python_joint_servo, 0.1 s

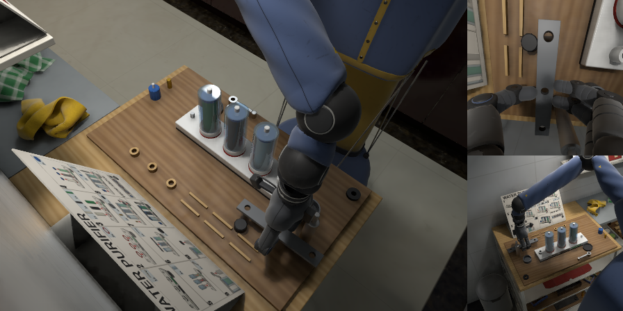R joints 117 0 -126 93 -53 25 5, 752 149 48, 0 0 -100, -100 3 0, 25, tips 0 -25 158, 15 23 160, -15 23 160. Torso joints 575. Camera 1069 230 760, -48 -32 -82, -60 80 4
arm.servo_j([2.044, -0.007, -2.196, 1.623, -0.919, 0.434, 0.089])
arm.gripper.move(0.025)
arm.move_thumb(0.000, -0.025, 0.158)
arm.move_index(0.015, 0.023, 0.160)
arm.move_middle(-0.015, 0.023, 0.160)
torso.move(0.575)

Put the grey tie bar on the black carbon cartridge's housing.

arm.servo_j([2.057, -0.004, -2.188, 1.624, -0.927, 0.448, 0.087])
arm.gripper.move(0.010)
arm.move_thumb(0.000, -0.020, 0.156)
arm.move_index(0.015, 0.018, 0.158)
arm.move_middle(-0.015, 0.018, 0.158)
